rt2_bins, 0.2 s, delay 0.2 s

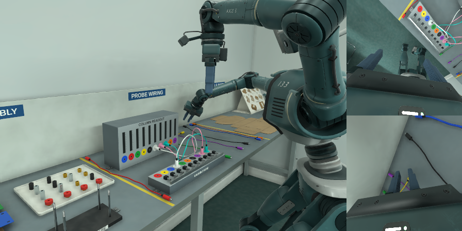R 534 -530 94, 47 -38 -80, -88 -21 -42, 21. L 362 206 377, 0 0 -100, 0 -100 0, 110. Base. Camera 328 935 450, 19 -96 -22, -98 -20 1

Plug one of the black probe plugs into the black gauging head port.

0 135 94 118 110 153 163 207 128 128 128 128 128 128 0 128 128 128
